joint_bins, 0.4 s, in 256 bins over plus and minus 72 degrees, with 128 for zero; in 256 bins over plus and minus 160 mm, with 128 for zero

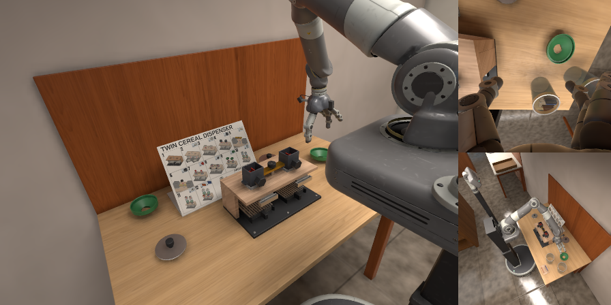R joints 0 56 -41 101 34 45 9, 531 -317 221, -2 -12 -99, 10 -99 12, 127, tips 0 -76 176, 30 123 158, 0 74 178, -30 124 157. Torso joints 921. Base. Camera -93 524 678, 76 -44 -48, -54 -84 -8

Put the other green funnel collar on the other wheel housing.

152 152 137 91 125 141 121 214 128 128 128 128 128 128 128 128 128 128 128 128 128 128 128 128
